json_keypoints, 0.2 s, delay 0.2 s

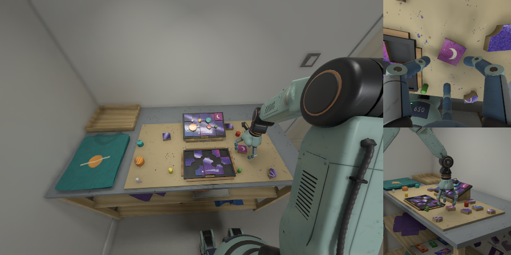R 428 -118 64, 0 0 -100, -34 -94 0, 75, tips 0 -46 147, 39 23 147, -39 22 146. Base. Camera 52 205 678, 68 -4 -74, -6 -100 0
{"arm": {"points": [428.0, -117.9, 184.5, 443.7, -73.1, 64.5, 411.5, -162.3, 64.4], "thumb": [0.0, -45.9, 146.8], "index": [38.8, 22.9, 147.0], "middle": [-39.3, 22.4, 146.5]}, "base": [0.0, 0.0, 0.000]}

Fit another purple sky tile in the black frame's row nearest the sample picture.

{"arm": {"points": [476.0, -209.3, 183.5, 488.9, -163.6, 63.5, 463.7, -255.3, 63.5], "thumb": [0.0, -46.1, 146.8], "index": [38.9, 22.5, 147.0], "middle": [-39.0, 22.4, 146.5]}, "base": [0.0, 0.2, 0.000]}
